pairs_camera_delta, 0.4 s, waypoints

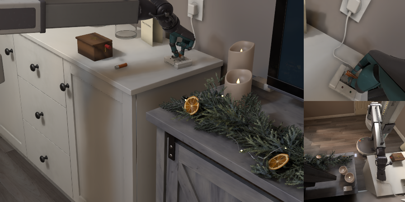R 101 -176 1869, -7 84 54, 85 -23 47, 0, tips 16 39 122, 16 62 122, 7 32 70, -8 28 64, -17 31 57. Camera 698, 1 -90 -44

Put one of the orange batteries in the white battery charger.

position x=+1 y=+4 z=+0 thumb thumb_x=+1 thumb_y=+10 thumb_z=-4 index index_x=+1 index_y=-6 index_z=-2 middle middle_x=+0 middle_y=+0 middle_z=+0 ring ring_x=+0 ring_y=+0 ring_z=-1 little little_x=+1 little_y=+0 little_z=+1
